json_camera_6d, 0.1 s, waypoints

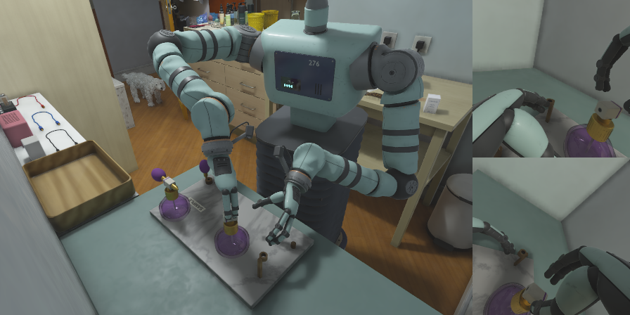R -13 106 621, 6 83 55, 13 54 -83, 34, tips 13 15 104, 18 62 105, 4 62 106. L 60 149 665, -80 58 15, -24 -54 80, 81, tips 13 14 101, 18 -93 102, 3 -93 103. Base. Camera 591, -4 -82 -57
{"right": {"position": [-0.013, 0.106, 0.621], "rotation": [0.989, -0.123, 0.079, 0.133, 0.542, -0.830], "gripper": 0.034, "thumb": [0.013, 0.015, 0.104], "index": [0.018, 0.062, 0.105], "middle": [0.004, 0.062, 0.106]}, "left": {"position": [0.060, 0.149, 0.665], "rotation": [-0.548, -0.607, -0.576, -0.243, -0.543, 0.804], "gripper": 0.081, "thumb": [0.013, 0.014, 0.101], "index": [0.018, -0.093, 0.102], "middle": [0.003, -0.093, 0.103]}, "base": [0.000, 0.000, 0.000]}

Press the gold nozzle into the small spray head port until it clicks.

{"right": {"position": [-0.014, 0.096, 0.614], "rotation": [0.988, -0.126, 0.087, 0.143, 0.544, -0.827], "gripper": 0.033, "thumb": [0.013, 0.017, 0.104], "index": [0.019, 0.062, 0.105], "middle": [0.003, 0.062, 0.106]}, "left": {"position": [0.060, 0.149, 0.665], "rotation": [-0.559, -0.605, -0.567, -0.239, -0.538, 0.809], "gripper": 0.080, "thumb": [0.013, 0.014, 0.101], "index": [0.018, -0.093, 0.102], "middle": [0.003, -0.093, 0.103]}, "base": [0.000, 0.000, 0.000]}
